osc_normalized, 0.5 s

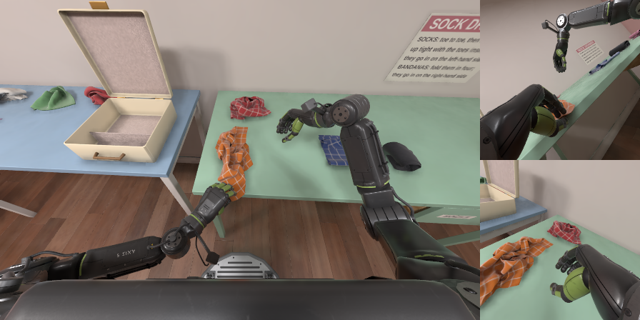R 526 -155 319, -3 39 -92, 98 21 6, 30, tips 15 24 124, 21 69 125, 4 70 126, -13 70 122, -27 72 109. L 347 29 192, 59 -43 -68, -54 41 -73, 5, tips 16 -36 124, 21 -56 125, 4 -55 125, -13 -56 122, -28 -58 109. Base. Head 0 52. Camera 97 0 720, 62 0 -79, 0 -100 0

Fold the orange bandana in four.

[0.000, 0.000, 0.000, 0.000, 0.000, 0.000, 0.38, 0.000, 0.000, 0.000, 0.000, 0.000, 0.000, 0.000, 0.000, 0.000, 0.000, 0.000, 0.000, 0.000, 0.000, 0.000, 0.000, 0.000, 0.000, 0.000, 0.000, 0.000, 1.00, -0.002, -0.032, 0.003, 0.001, 0.054, -0.006, 0.000, 0.055, 0.000, -0.001, 0.052, -0.002, -0.002, 0.048, 0.001, 0.000, 0.000, 0.000, 0.000, 0.000]
